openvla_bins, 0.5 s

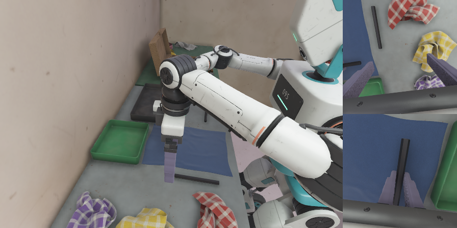R -11 95 854, -4 81 59, -99 -9 6, 18. L 3 123 545, -4 81 58, -12 58 -81, 128. Base. Camera 624, 4 -81 -58

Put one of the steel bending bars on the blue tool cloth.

127 147 137 128 128 128 19 128 128 128 128 128 128 255 128 128 128
